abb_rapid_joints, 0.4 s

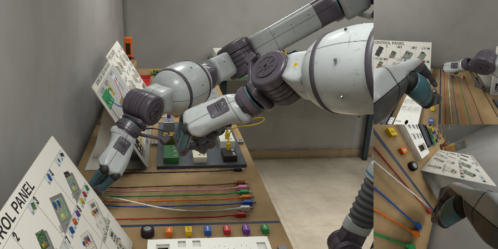R joints 67 9 -73 63 50 -34 -41, 848 181 62, 60 -5 -80, 10 99 2, 0, tips 21 46 153, 24 73 156, 9 54 80. L joints 86 76 -99 126 32 -42 107, 602 266 211, 19 -49 -85, -94 -34 -1, 11, tips 21 -36 153, 23 -81 155, 8 -55 93. Torso joints 560. Base. Camera 657 1147 582, -4 -94 -34, -100 5 0
T_ROB_R: MoveAbsJ [67.0,8.5,-73.4,63.1,49.7,-34.2,-41.4], vmax, fine, tool0;
T_ROB_R: g_MoveTo 0.0;
T_ROB_R: Set_thumb [20.8,46.4,153.5];
T_ROB_R: Set_index [23.8,73.2,155.8];
T_ROB_R: Set_middle [8.8,54.3,80.4];
T_ROB_L: MoveAbsJ [86.3,75.7,-99.1,125.6,32.4,-41.9,106.7], vmax, fine, tool0;
T_ROB_L: g_MoveTo 11.4;
T_ROB_L: Set_thumb [21.2,-35.8,153.1];
T_ROB_L: Set_index [23.1,-80.5,155.0];
T_ROB_L: Set_middle [8.4,-54.7,93.0];
Set_torso [559.7];
Set_base [0.0,0.0,0.0];

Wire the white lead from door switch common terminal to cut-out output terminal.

T_ROB_R: MoveAbsJ [73.0,8.1,-69.4,64.0,59.6,-50.1,-32.3], vmax, fine, tool0;
T_ROB_R: g_MoveTo 0.5;
T_ROB_R: Set_thumb [22.3,57.1,150.3];
T_ROB_R: Set_index [25.7,59.9,151.8];
T_ROB_R: Set_middle [8.8,54.8,79.6];
T_ROB_L: MoveAbsJ [84.4,74.9,-99.2,125.3,29.7,-41.8,108.8], vmax, fine, tool0;
T_ROB_L: g_MoveTo 11.2;
T_ROB_L: Set_thumb [21.2,-35.9,153.1];
T_ROB_L: Set_index [22.4,-80.6,154.5];
T_ROB_L: Set_middle [8.4,-54.8,93.2];
Set_base [-0.1,0.1,0.0];
